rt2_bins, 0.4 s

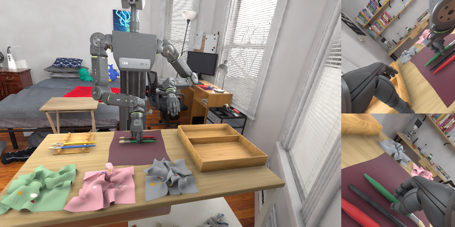R 482 3 19, 0 -1 -100, 100 -4 0, 10, tips 13 28 105, 20 51 106, 5 50 106, -8 35 51, -18 34 46. L 360 198 128, 26 0 -97, -97 0 -26, 81, tips 13 10 103, 18 -89 104, 3 -90 105, -11 -90 102, -24 -88 86. Base. Camera 1273 -71 499, -89 26 -37, 25 96 8

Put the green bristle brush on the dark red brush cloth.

0 128 128 127 128 128 128 255 128 128 128 128 128 128 128 128 128 128 128 128 128 128 128 128 128 128 128 128 128 0 128 128 128 128 128 128 128 128 128 128 128 128 128 128 128 128 128 128
